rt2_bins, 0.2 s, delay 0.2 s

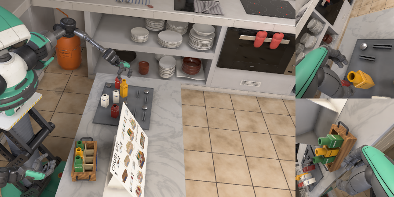R 322 -194 139, -2 100 -7, 68 -4 -74, 30, tips 15 24 125, 21 70 125, 4 69 125, -12 70 122, -28 72 109. L 406 506 161, 0 0 -100, -51 -86 0, 52, tips 15 -13 124, 24 -80 126, 6 -80 125, -10 -41 66, -22 -39 60. Base. Camera 917 -818 1232, -19 73 -66, 94 32 9

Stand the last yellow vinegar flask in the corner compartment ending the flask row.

0 128 128 128 128 128 128 175 128 128 128 128 128 128 128 128 128 128 128 128 128 128 128 128 128 110 128 128 130 117 128 128 128 128 128 128 128 128 128 128 128 128 128 128 128 128 128 128
